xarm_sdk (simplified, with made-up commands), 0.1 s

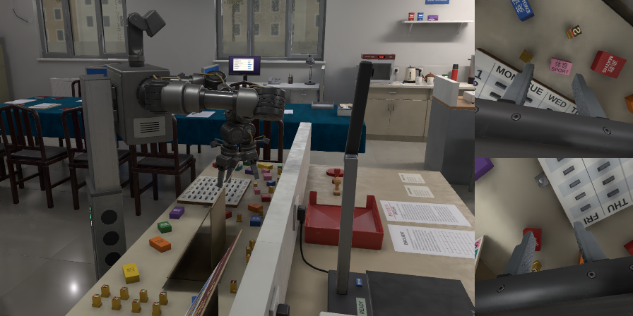R 317 -229 117, -11 14 -98, 80 60 0, 54. L 520 -99 84, 22 -6 -97, -29 -96 0, 54. Base. Camera -298 -1717 678, 40 88 -28, 91 -41 0
right.set_servo_cartesian([316.7, -228.5, 117.1, -179.9, -10.5, 127.2])
right.set_gripper_position(420)
left.set_servo_cartesian([519.6, -99.3, 83.6, -179.8, -13.0, -16.7])
left.set_gripper_position(419)
base.move(0.0, 0.0, 0.0)

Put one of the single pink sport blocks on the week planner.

right.set_servo_cartesian([299.7, -272.6, 82.0, -180.3, -8.4, 116.8])
left.set_servo_cartesian([519.6, -111.2, 71.4, -179.9, -13.1, -16.6])
